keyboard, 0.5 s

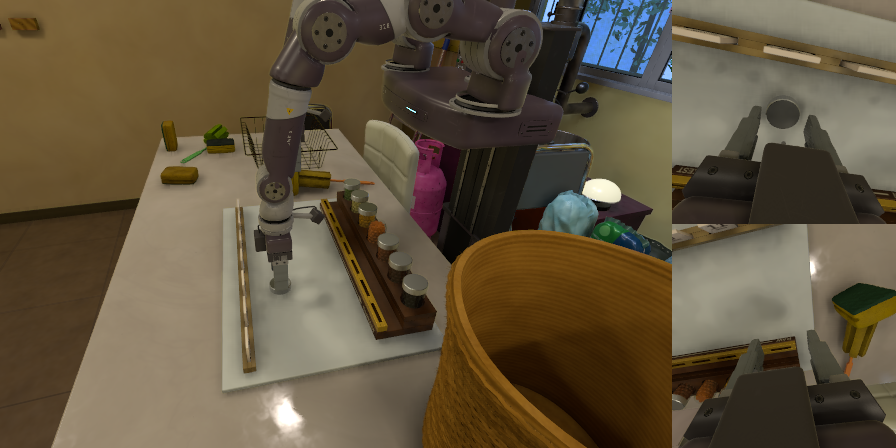R -103 410 953, 0 100 0, -24 0 97, 59. L -107 536 629, 0 100 0, -24 0 97, 58. Base. Camera 582, 2 54 84, 100 -3 0

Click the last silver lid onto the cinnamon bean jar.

L> f20
